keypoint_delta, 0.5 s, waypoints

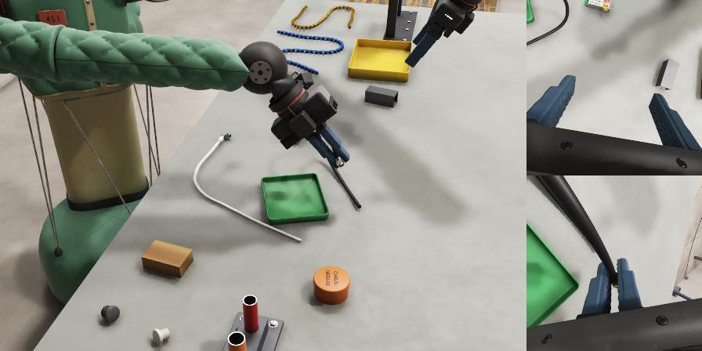R 118 604 897, 64 74 -23, 76 -65 -1, 9. L 283 495 1104, -47 87 18, 34 0 94, 85. Camera 700, -2 58 81, 100 3 0

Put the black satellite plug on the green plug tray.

R470538472485512519474527515 L499500500
